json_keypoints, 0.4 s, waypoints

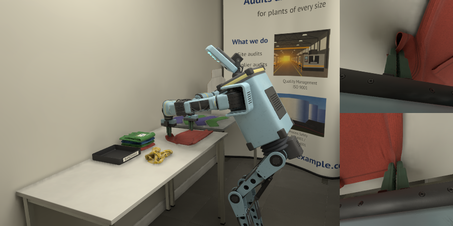R 561 -174 16, 2 1 -100, 100 1 2, 5. L 623 71 25, 1 0 -100, -100 1 -1, 4. Base. Camera -475 1923 616, 50 -85 -19, -87 -50 -4
{"right": {"points": [558.6, -175.3, 135.6, 549.0, -174.6, 15.4, 573.7, -174.4, 15.9]}, "left": {"points": [622.1, 71.3, 144.7, 611.0, 71.6, 24.7, 634.6, 71.4, 24.8]}, "base": [0.0, 0.0, 0.000]}

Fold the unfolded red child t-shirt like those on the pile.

{"right": {"points": [547.6, -175.2, 143.7, 542.8, -174.6, 23.1, 568.4, -174.3, 24.9]}, "left": {"points": [597.8, 72.1, 174.5, 591.5, 72.4, 54.0, 616.4, 72.2, 55.3]}, "base": [0.0, 0.3, 0.000]}
